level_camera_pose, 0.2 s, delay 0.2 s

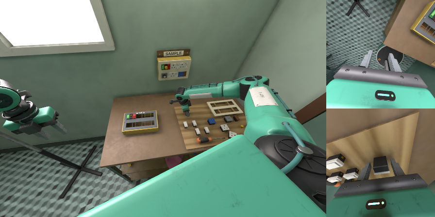R 194 678 557, 35 94 2, -5 0 100, 60. L -433 397 211, 0 100 -1, 92 1 40, 48. Base. Head -24 49. Camera 713, 0 75 66, 100 0 0
R549670389535594502495500600060 L392599303500600499592501540048 B500500500 E500500

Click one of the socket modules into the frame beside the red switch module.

R550669389506600500495500600060 E501500
